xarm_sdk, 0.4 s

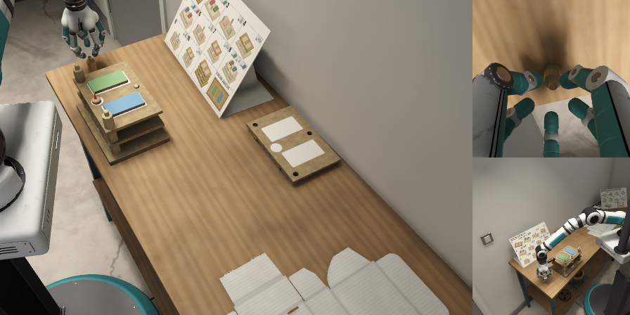R 166 686 87, 0 0 -100, -68 73 0, 42, tips 0 -29 146, 27 -9 147, 17 23 146, -17 23 146, -27 -9 147. Base. Camera 404 -531 984, 13 62 -77, 99 -16 4
arm.set_servo_cartesian([166.2, 685.9, 87.4, -179.9, 0.1, -136.8])
arm.set_gripper_position(224)
arm.move_thumb(0.0, -29.2, 146.1)
arm.move_index(27.3, -8.9, 146.6)
arm.move_middle(17.1, 23.4, 146.5)
arm.move_ring(-16.6, 23.1, 146.3)
arm.move_little(-27.1, -8.9, 146.5)
base.move(0.0, 0.0, 0.0)

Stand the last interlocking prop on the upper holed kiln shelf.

arm.set_servo_cartesian([165.2, 686.7, 49.0, -179.9, 0.1, -136.9])
arm.set_gripper_position(180)
arm.move_thumb(0.0, -27.6, 146.1)
arm.move_index(23.2, -7.4, 145.6)
arm.move_middle(14.5, 20.3, 145.4)
arm.move_ring(-15.1, 20.1, 145.3)
arm.move_little(-23.6, -7.4, 145.5)
base.move(0.1, -0.1, 0.0)
